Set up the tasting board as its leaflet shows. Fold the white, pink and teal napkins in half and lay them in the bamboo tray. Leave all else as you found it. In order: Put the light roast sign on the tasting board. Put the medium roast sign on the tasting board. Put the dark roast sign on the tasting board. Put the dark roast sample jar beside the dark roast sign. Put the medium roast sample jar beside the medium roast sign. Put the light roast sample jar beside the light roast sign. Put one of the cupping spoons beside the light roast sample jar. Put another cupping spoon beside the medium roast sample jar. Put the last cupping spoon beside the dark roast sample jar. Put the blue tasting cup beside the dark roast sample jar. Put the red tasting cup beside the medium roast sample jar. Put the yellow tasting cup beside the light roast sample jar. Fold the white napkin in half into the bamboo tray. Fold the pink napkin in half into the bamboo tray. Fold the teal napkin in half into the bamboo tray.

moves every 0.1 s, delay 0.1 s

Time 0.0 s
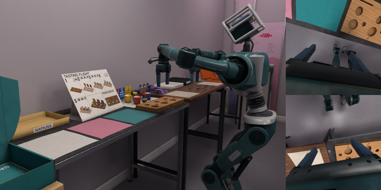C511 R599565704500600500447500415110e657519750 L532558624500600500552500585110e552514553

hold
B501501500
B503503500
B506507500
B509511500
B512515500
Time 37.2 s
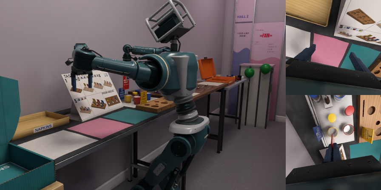C511 R475558708499600500581501442003e550513714 L417558588500600500553500585110e437514516

R530501497
R530501497
R531502497500501499500
R531502497
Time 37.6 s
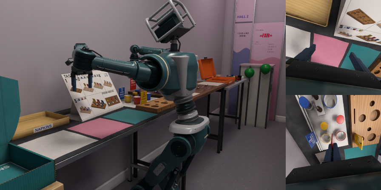C511 R488559707499600500581501442003e563515716 L417558588500600500553500585110e437514516

R530501497e528504501
R530501497e530504500
R530502498e529506499
R529502498e528507498
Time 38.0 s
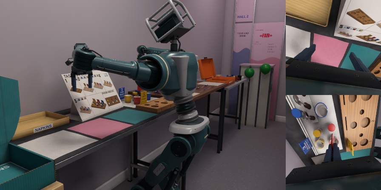C511 R502560705500600500581500441003e575517717 L417558588500600500553500585110e437514516

R529501497
R530502497499501500500
R527504497
R524507498
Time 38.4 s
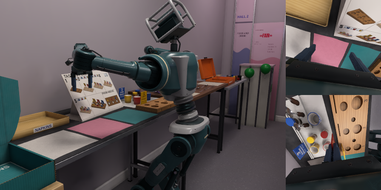C511 R515561704499600500580500441003e588521715 L417558588500600500553500585110e437514516

R518512499500500499500
R513518499
R507523499
R503525499
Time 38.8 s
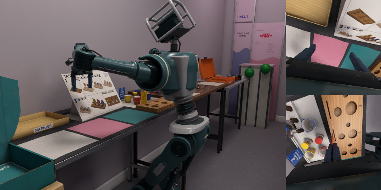C511 R523566703500600500580500440003e596525713 L417558588500600500553500585110e437514516

R501523500
R500519500
R500513500
R500507500
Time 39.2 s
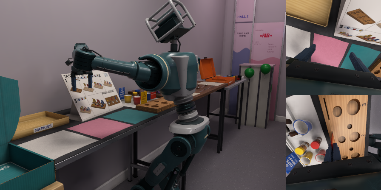C511 R524576703500600500580500440003e598528712 L417558588500600500553500585110e437514516

R500504500
R500501500
hold
hold
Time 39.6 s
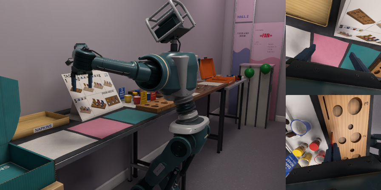C511 R524578703500600500580500440003e599528712 L417558588500600500553500585110e437514516

R500500501
R500501502
R501501502
R501501501
hold
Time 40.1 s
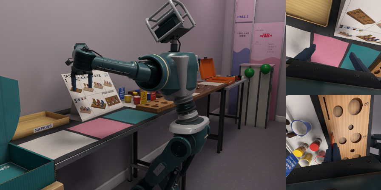C511 R524578703500600500580500440003e599528712 L417558588500600500553500585110e437514516

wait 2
R500500501
R501501501500501500500
hold
R500502500
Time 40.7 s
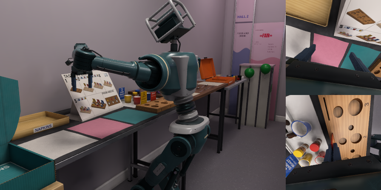C511 R525579704500600500580500440003e599528712 L417558588500600500553500585110e437514516

R500503500
R500503500
R500503500
R500503500
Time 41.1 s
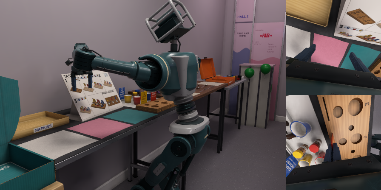C511 R525580704500600500580500440003e599529712 L417558588500600500553500585110e437514516

hold
hold
hold
R500501500
R500502500
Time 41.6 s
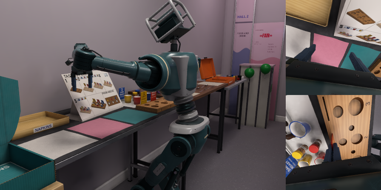C511 R525581704500600500580500440003e599529712 L417558588500600500553500585110e437514516

R500503500
R500505500
R500506500
R500505500
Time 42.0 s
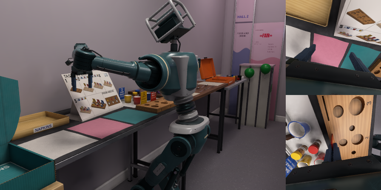C511 R525582704500600500580500440003e599529712 L417558588500600500553500585110e437514516

R500504500
R500503500
hold
hold
R500502500500500500519
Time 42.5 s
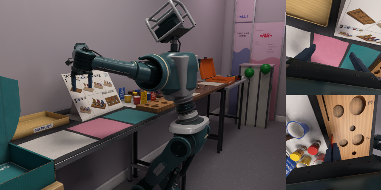C511 R525583704500600500580500440003e599529712 L417558588500600500553500585110e437514516

hold
hold
hold
hold
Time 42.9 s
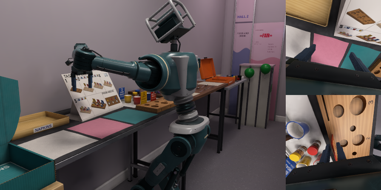C511 R525584704500600500580500440022e599529712 L417558588500600500553500585110e437514516

hold
hold
hold
hold
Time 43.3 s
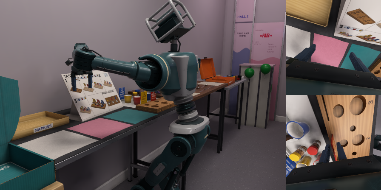C511 R525584704500600500580500440022e599529712 L417558588500600500553500585110e437514516

R500497500
R500493500
R500488500
R500482500500500500503
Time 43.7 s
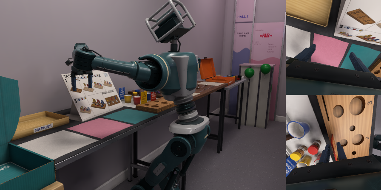C511 R525582704500600500580500440022e599529712 L417558588500600500553500585110e437514516

R499475500
R498472501
R492476503
R486482505
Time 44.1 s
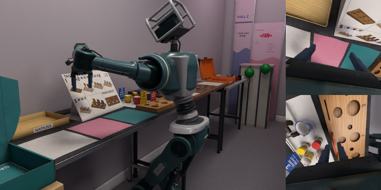C511 R524573704500600500580500440025e598527712 L417558588500600500553500585110e437514516

R478490507500499500500e479488506
R472496509500499500503
R469499510
R467500511
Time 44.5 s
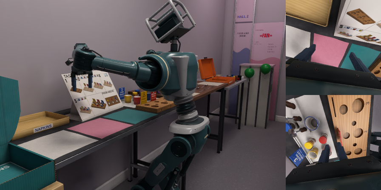C511 R515567707500600500580500440028e589523715 L417558588500600500553500585110e437514516

R468500511
R468500510500499501500
R468500510
R468500510
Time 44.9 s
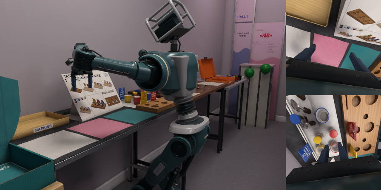C511 R501567712500600499581499441028e576520717 L417558588500600500553500585110e437514516

R469500510501499500500e470491498
R468500511501499500503
R468500511
R468501510500500501500
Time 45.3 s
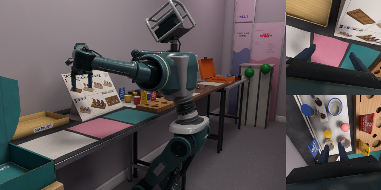C511 R487567717500600500581499442030e562517716 L417558588500600500553500585110e437514516

R468500510500499501500
R468500510
R469501510
R471503510
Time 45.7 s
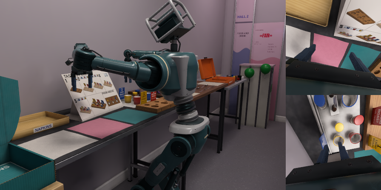C511 R473567721500600499582499442031e548517714 L417558588500600500553500585110e437514516

R477510508501499501500
R484517505501499501495
R492524503
R497528502500500500497
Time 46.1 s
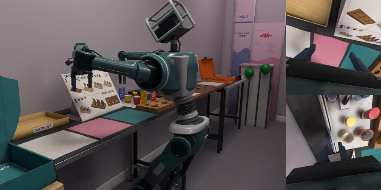C511 R463572725500600499582500443028e537519710 L417558588500600500553500585110e437514516

R499526501
R500521500
R500514499
R500509500
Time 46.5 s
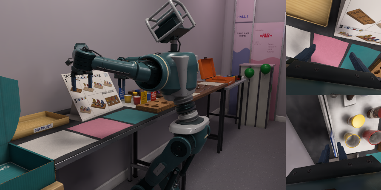C511 R462582725500600499582500443025e536524710 L417558588500600500553500585110e437514516

R500504500
hold
hold
R500499500500500500494
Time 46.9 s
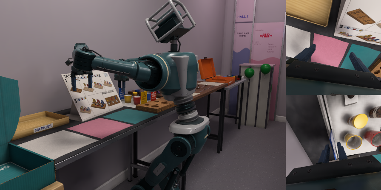C511 R462585725500600499582500443025e536525711 L417558588500600500553500585110e437514516

hold
R500500500500500500494
R500500500500500500494
hold
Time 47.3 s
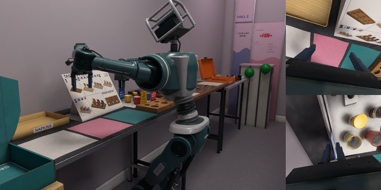C511 R462585725500600500582500443014e536525711 L417558588500600500553500585110e437514516

R500500500500500500496
hold
R500500500500500500497
hold
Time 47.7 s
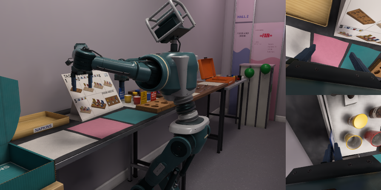C511 R462585725500600500582500443004e536525711 L417558588500600500553500585110e437514516

hold
hold
R500500500500500500497
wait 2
R500497500500500500504
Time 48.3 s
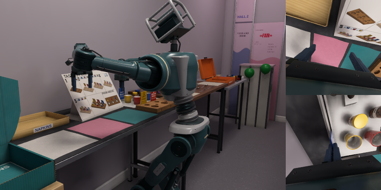C511 R462585725500600500582500443003e536525711 L417558588500600500553500585110e437514516

R500494500
R500487500
R500482500
R500476500
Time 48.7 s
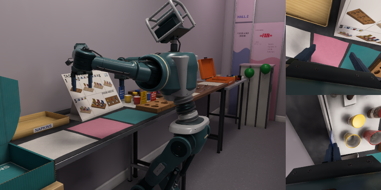C511 R462581725500600500582500443003e536523710 L417558588500600500553500585110e437514516

R500471500
R500468500
R500468500
R500468500
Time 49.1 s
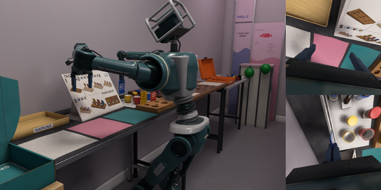C511 R462568725500600500582500443003e536518710 L417558588500600500553500585110e437514516

R501469500
R504472499
R508477499
R515483498
